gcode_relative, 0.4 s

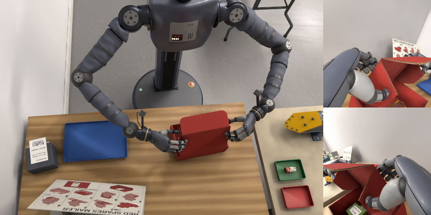R 545 -65 181, -16 90 -41, 85 33 40, 53, tips 16 13 124, 21 83 125, 4 80 125, -13 81 122, -27 83 109. L 533 152 183, -1 -91 -41, -89 20 -42, 52, tips 16 -13 125, 21 -80 125, 4 -80 125, -12 -81 122, -27 -83 109. Base. Camera 923 -246 1383, -40 9 -91, 14 99 4

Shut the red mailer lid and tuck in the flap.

T1 G91 G1 X-23.9 Y-1.5 Z-25.6 A1.0 B-12.7 C-0.2 S50.8
T1 M100 (thumb) -1.2 -0.5 0.0
T1 M100 (index) 0.5 -1.2 -0.2
T2 G91 G1 X-23.3 Y-2.0 Z-25.4 A0.8 B-13.3 C0.0 S51.4
